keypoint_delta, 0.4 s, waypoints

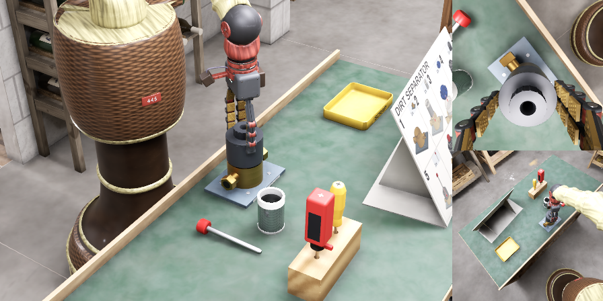R 8 967 1416, -1 100 1, -31 -1 95, 84. Camera 1102, -2 58 81, 100 3 0

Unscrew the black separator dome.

R503501502552498565448500427
